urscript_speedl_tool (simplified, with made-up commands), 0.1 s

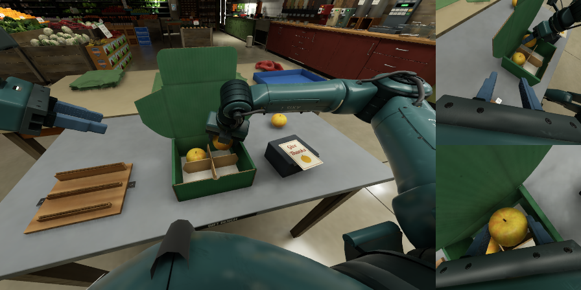R 16 325 366, -9 91 41, 97 18 -16, 68. L -262 180 264, 59 67 46, 62 0 -79, 44. Base. Head -13 43. Camera 415, 0 69 73, 100 0 0

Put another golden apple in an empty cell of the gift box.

right: speedl(in_tool([-0.040, 0.015, 0.105, 0.00, 0.00, 0.00]), a=5)
right: rq_move(109)
left: speedl(in_tool([0.000, 0.000, 0.000, 0.00, 0.00, 0.00]), a=5)
left: rq_move(153)
set_base([0.000, 0.000, 0.00])
set_head([0.00, 0.00])
